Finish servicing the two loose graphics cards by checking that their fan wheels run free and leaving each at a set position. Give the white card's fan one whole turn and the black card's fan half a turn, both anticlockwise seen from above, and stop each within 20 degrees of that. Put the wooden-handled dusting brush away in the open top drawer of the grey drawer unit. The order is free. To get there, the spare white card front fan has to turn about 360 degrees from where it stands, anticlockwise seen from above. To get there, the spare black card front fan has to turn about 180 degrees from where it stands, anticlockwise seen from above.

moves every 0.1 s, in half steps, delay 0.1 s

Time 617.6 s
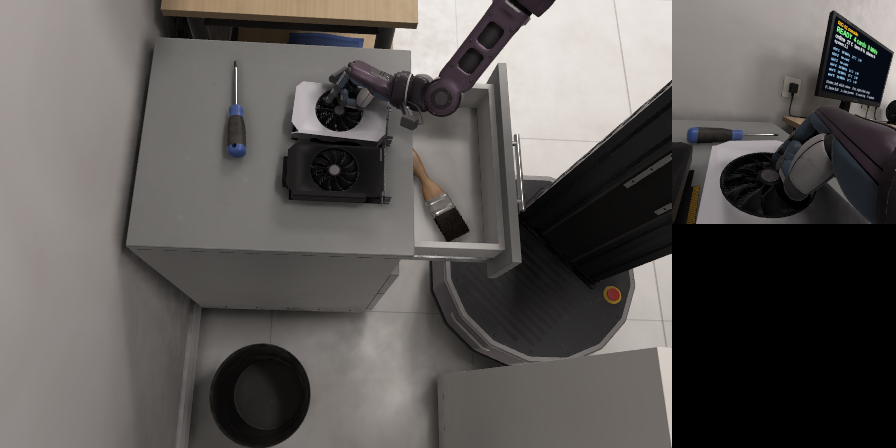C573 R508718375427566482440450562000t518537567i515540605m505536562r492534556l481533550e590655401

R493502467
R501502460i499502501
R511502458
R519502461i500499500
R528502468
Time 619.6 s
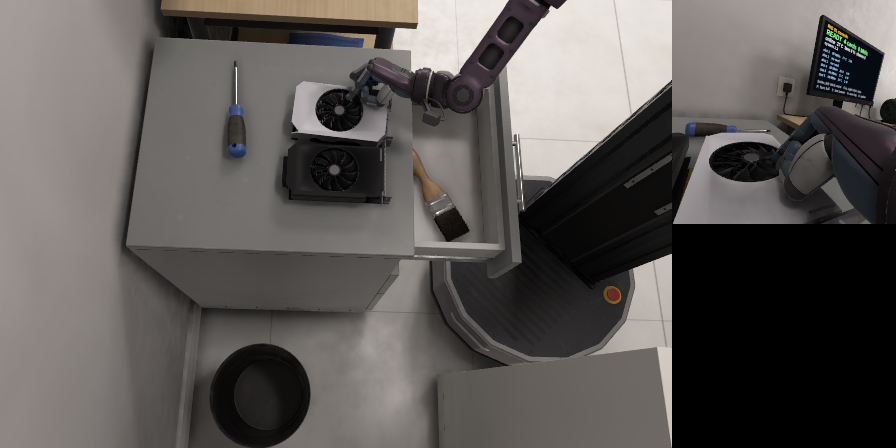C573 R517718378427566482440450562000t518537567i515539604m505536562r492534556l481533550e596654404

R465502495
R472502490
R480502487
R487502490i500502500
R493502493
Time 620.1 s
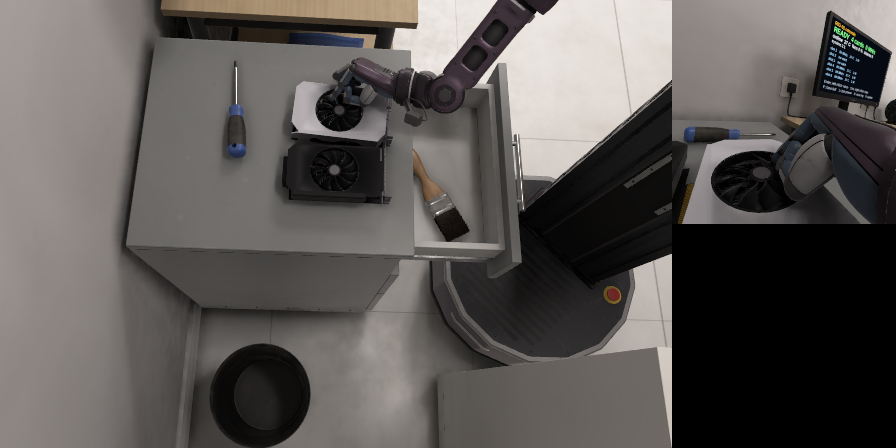C573 R510718377427565482440450562000t518537567i515538604m505536562r492534556l481533550e592655402

hold
hold
R500492498i499503500
R501484496
R500472482500498500500i499503501
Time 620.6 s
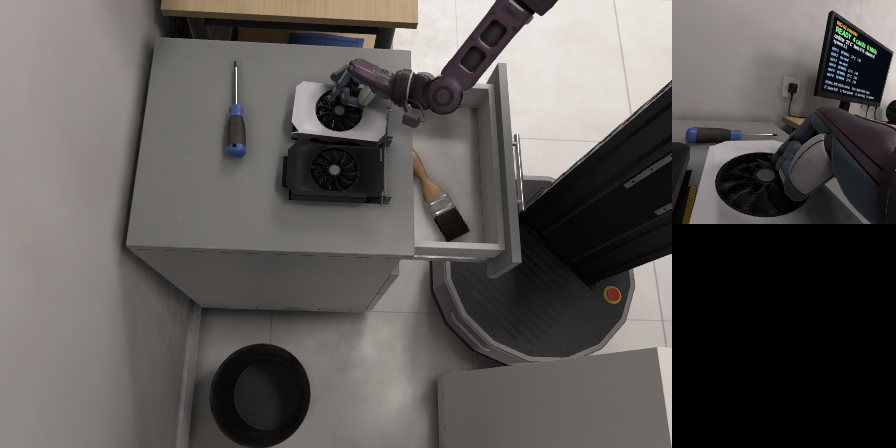C573 R509717377427566482440450562000t518537567i515538604m505536562r492534556l481533550e592655401

R499464466500494500500i500502501
R496470440500484500500
R493484420500476500500
R494494410500468500500
R494496410500468500500
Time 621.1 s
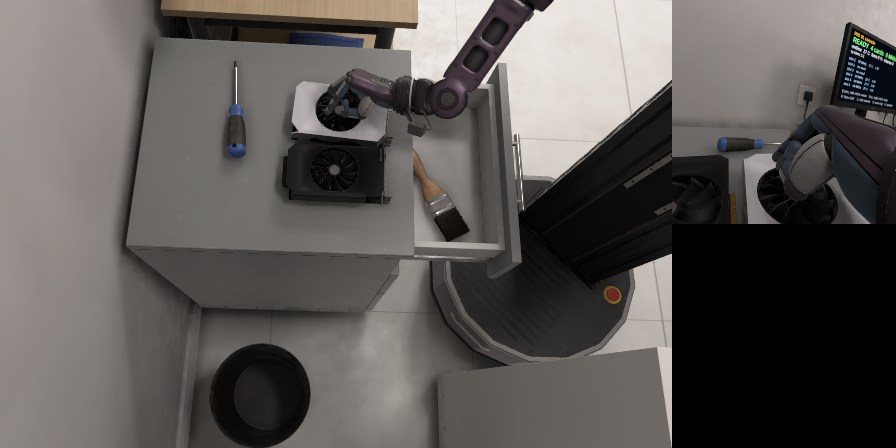C573 R509712364429566474433450555000t518537567i515540605m505536562r492534556l481533550e590653402

R495498418500472500500
R494502426500478500500
R497510444
R499516460
R501520478
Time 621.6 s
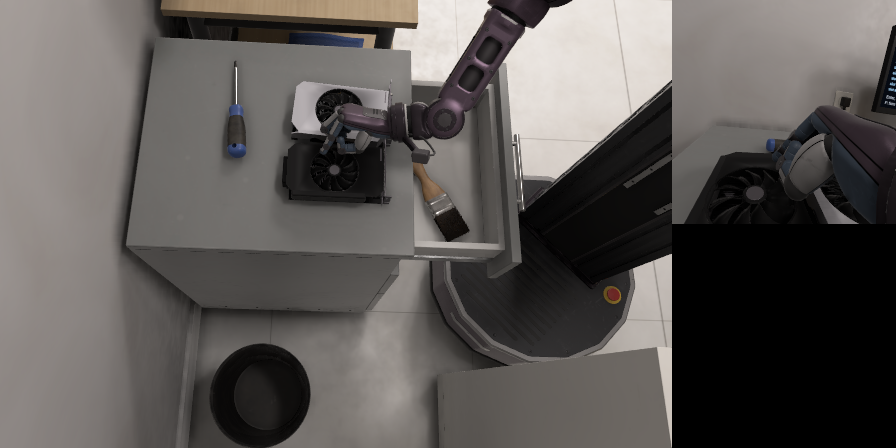C573 R507712347435566462424450542000t518537567i515540605m505536562r492534556l481533550e587656397

R501516490
hold
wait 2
R500500500
R500504502
R498508502
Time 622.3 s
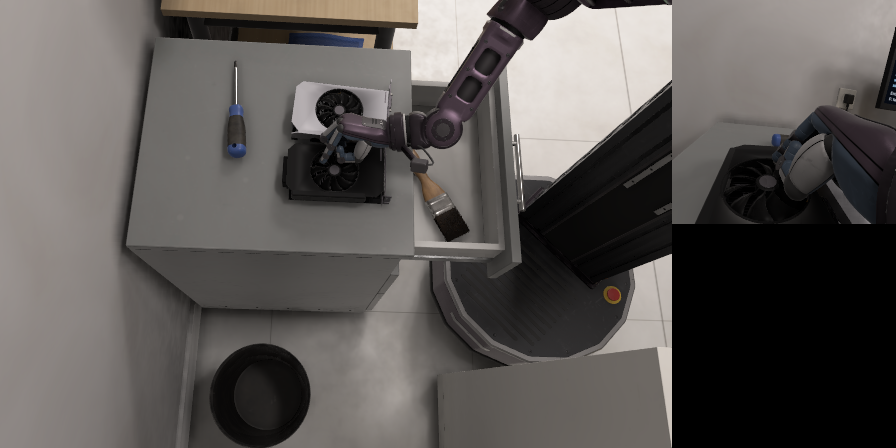C573 R507715345435566462424450542000t518537567i515540605m505536562r492534556l481533550e587659394

R498510502
R498510502500502500500
R500510502
R502510500
R502512500
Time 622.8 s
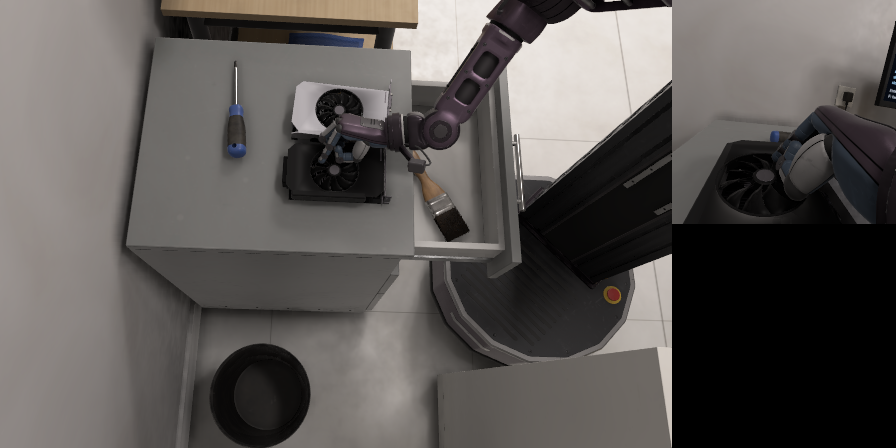C573 R507717346435566462425450543000t518537567i515540605m505536562r492534556l481533550e587660393

R500500498
R500498500
Ri500498499
hold
hold
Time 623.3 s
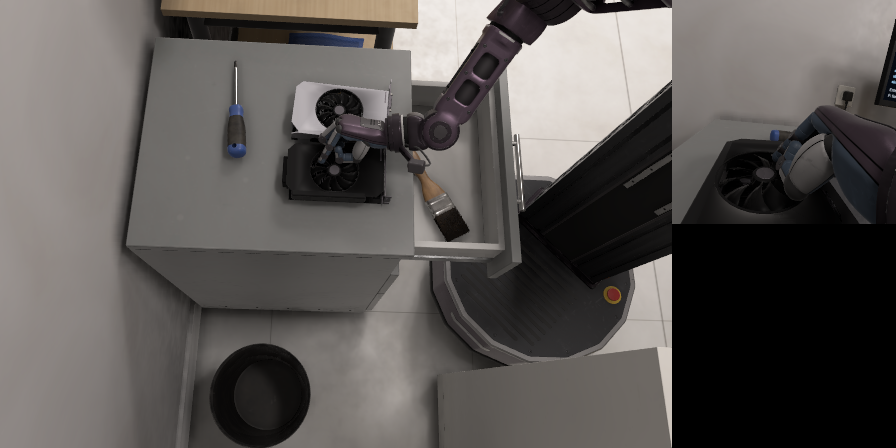C573 R507718346435566462425450543000t518537567i515540605m505536562r492534556l481533550e587660393

hold
Ri500498500
hold
Ri500499500
R502502498i500498499
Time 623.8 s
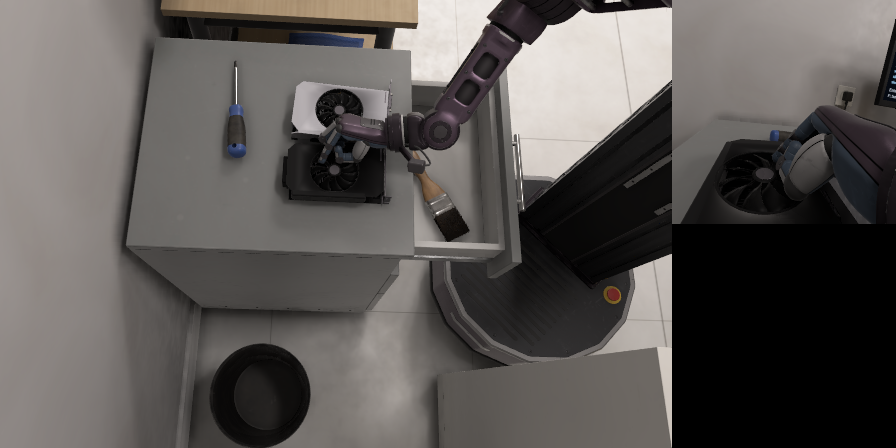C573 R507718346435566462425450543000t518537567i515540605m505536562r492534556l481533550e587660393

R499502496i500499500
R497502492
R496504486i500498499
R495502478i500499500
R496502472i500498499
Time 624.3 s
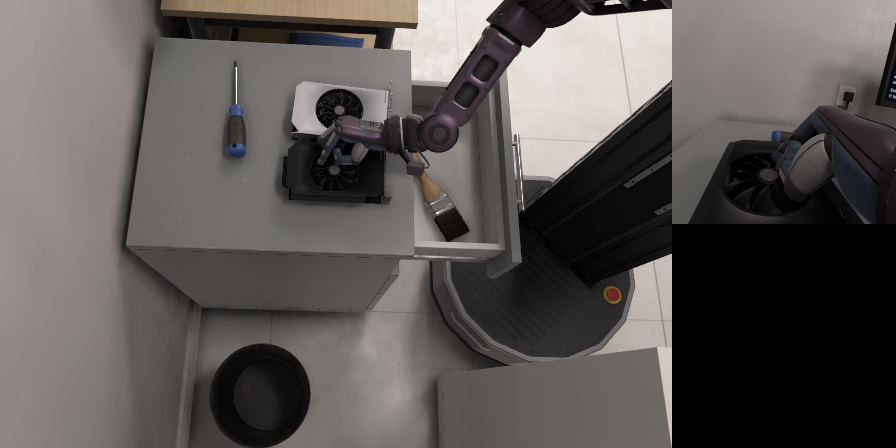C573 R506718345435566462425450543000t518537567i514541605m505536562r492534556l481533550e587660392

R500502468
R507502465
R516504466i499500500
R520502469
R525502476
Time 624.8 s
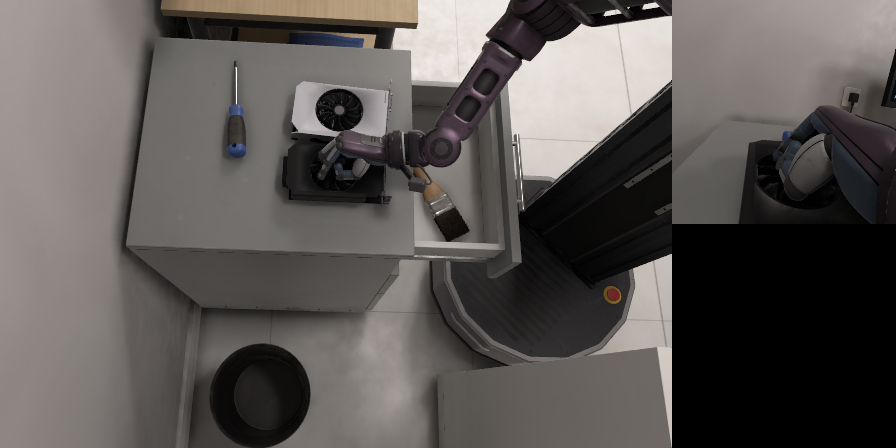C573 R508718338435566462425450543000t518537567i514542605m505536562r492534556l481533550e587663388

R530502482i500497499
R535502489i500496499
R536502497
R535502503i500496498
R532502510i500496498
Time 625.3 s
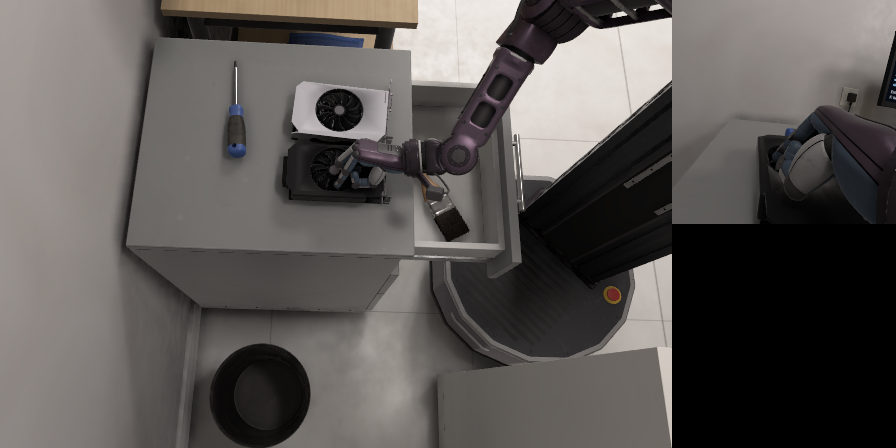C573 R515718335435566462425450543000t518537567i514541605m505536562r492534556l481533550e591665388

R526502513
R518502514i500497499
R512502511
R507504507
Ri500499499
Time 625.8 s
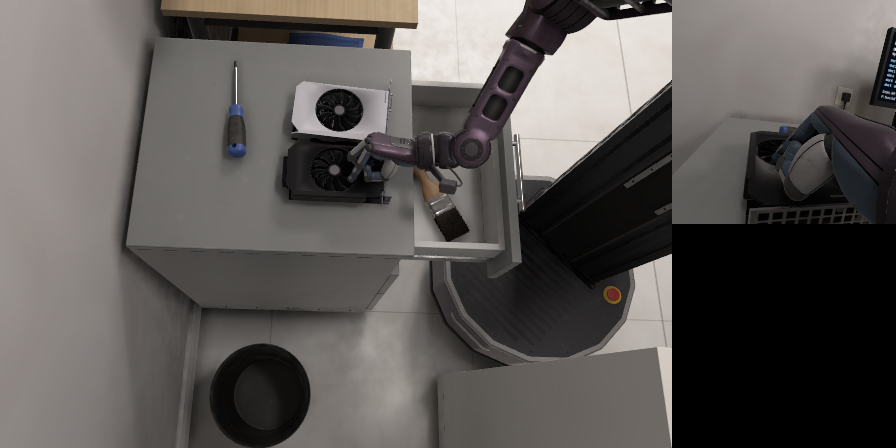C573 R519718338435566462425450542000t518537567i515539604m505536562r492534556l481533550e594663392

hold
Ri500499500
Ri500498499
R500498498i500499500
R500494498i500499500
